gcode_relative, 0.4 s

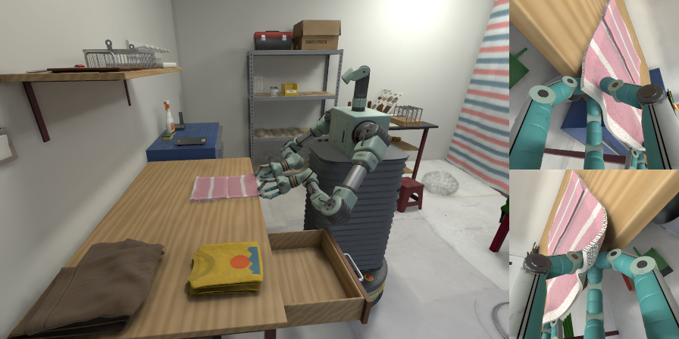R 521 -72 790, 95 10 -30, -30 -3 -95, 0, tips 0 -11 143, 6 4 142, -5 4 142. L 519 105 791, 95 -9 -31, 31 -3 95, 13, tips 0 16 147, 12 -7 146, -12 -7 146. Base. Camera 648 1193 1379, -8 -92 -39, -100 10 -1

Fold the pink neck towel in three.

T1 G91 G1 X0.2 Y-0.4 Z1.1 A0.0 B0.0 C0.0 S11.1
T1 M100 (thumb) 0.0 1.1 -0.5
T1 M100 (index) -1.1 -1.1 -1.1
T2 G91 G1 X0.5 Y0.1 Z1.9 A0.0 B0.0 C0.0 S0.0
T2 M100 (thumb) 0.0 -18.1 -8.7
T2 M100 (index) -19.9 11.7 -12.5
T2 M100 (middle) 20.4 11.8 -13.4
